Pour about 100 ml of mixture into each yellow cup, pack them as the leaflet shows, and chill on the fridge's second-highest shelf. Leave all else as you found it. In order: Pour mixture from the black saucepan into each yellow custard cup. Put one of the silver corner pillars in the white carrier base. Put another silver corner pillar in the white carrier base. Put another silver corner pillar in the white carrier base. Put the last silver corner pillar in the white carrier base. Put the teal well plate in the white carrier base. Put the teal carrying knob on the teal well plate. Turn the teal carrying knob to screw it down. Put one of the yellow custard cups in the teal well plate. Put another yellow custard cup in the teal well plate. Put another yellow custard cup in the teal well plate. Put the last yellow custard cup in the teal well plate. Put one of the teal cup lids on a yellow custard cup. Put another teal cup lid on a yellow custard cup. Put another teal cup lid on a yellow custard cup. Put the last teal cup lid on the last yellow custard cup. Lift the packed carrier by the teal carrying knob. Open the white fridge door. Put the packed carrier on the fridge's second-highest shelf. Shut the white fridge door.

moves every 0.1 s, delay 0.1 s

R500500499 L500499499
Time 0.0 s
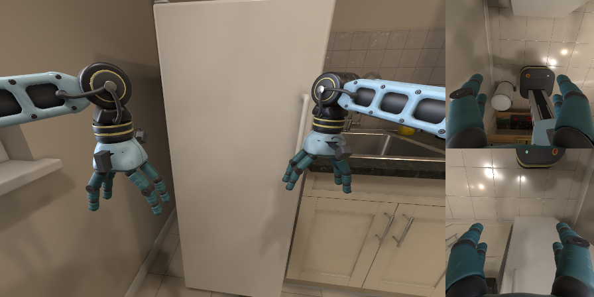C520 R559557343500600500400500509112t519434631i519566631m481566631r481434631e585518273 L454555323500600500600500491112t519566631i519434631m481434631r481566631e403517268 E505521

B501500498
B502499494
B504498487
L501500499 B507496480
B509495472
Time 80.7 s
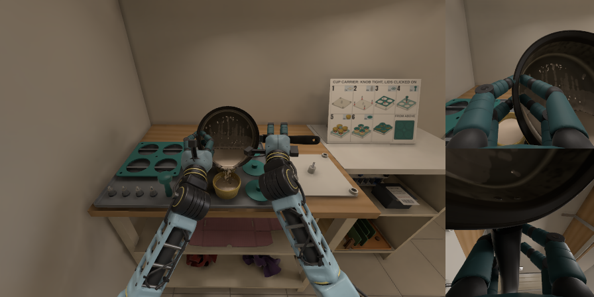C534 R544565373521488597485402491000t519494631i519507631m481507631r481494631e566616267 L483570367499485599600500501000t518506631i519494630m481494630r481506630e447620259 E500534

R500498500499500501500 L500497500499500500500
R500498502497500501500 L500497501497499500500
R499499503496500500500 L500498502495499500500
R499499504495500500500 L500498502494500500500
R499499503495500500500i500497498 L500498502494500500500
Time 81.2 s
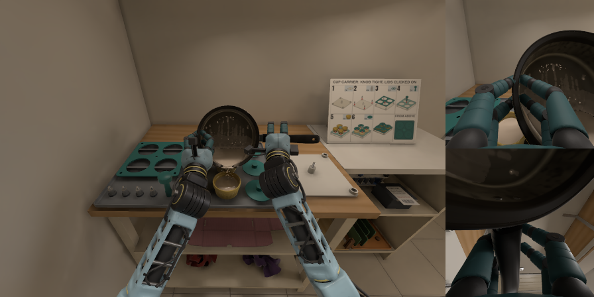C534 R544565375521491597485401494000t519494631i519507631m481507631r481494631e565615269 L483570368499490599600500501000t518506631i519494630m481494630r481506630e448619261 E500534

R499498502495500500500 L500498502494500500500
R499498501
L500498500498500500500
hold
hold
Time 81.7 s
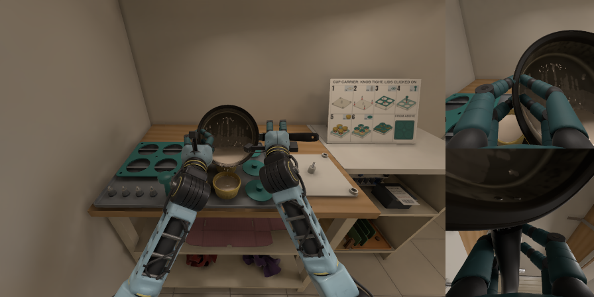C534 R544565376520496598484401499000t519494631i519507630m481507631r481494631e565614270 L483570369499497600600500501000t518506630i519494630m481494630r481506630e449617263 E500534

hold
hold
hold
hold
Rm500497498
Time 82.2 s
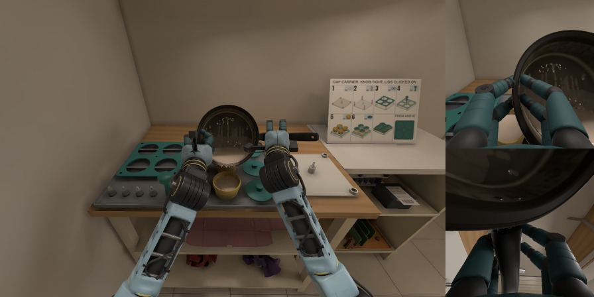C534 R544565376520496598484401499000t519494631i519507630m481507631r481494631e565614270 L483570369499497600600500501000t518506630i519494630m481494630r481506630e449617263 E500534

hold
hold
Ri500496499
hold
R499498499499500500500 L500498499500500500500
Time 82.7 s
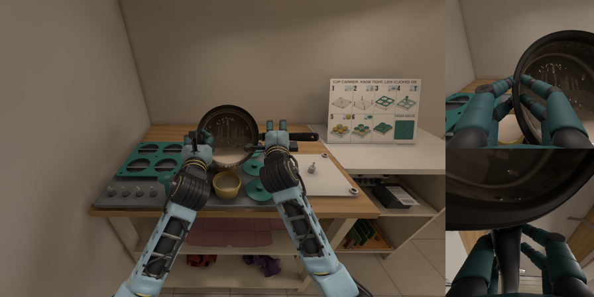C534 R544565376520496598484401499000t519494631i519507630m481507630r481494631e565614270 L483570369499497600600500501000t518506630i519494630m481494630r481506630e449617263 E500534

R499497500498500500500 L500497500499500500500
R499497503497500500500 L499496502497500500500
R498497506495500501500 L498496505494500500500
R498499509493500500500 L498496507491500500500m499535473
R497499512491500500500 L497497510488500500500
